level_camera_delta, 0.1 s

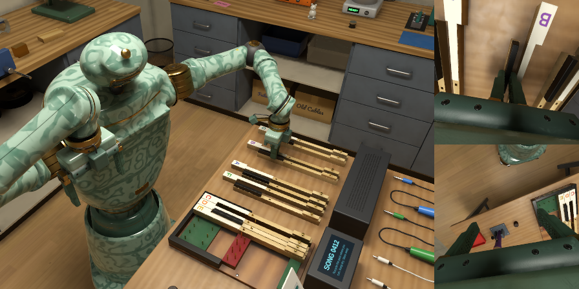R -265 601 552, 0 100 0, 64 0 77, 110. L 196 871 938, 0 100 -1, 49 1 87, 9. Base. Camera 1707, 0 66 75, 100 1 0

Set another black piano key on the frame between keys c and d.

R500500500 L500488500500500500491 B500500500
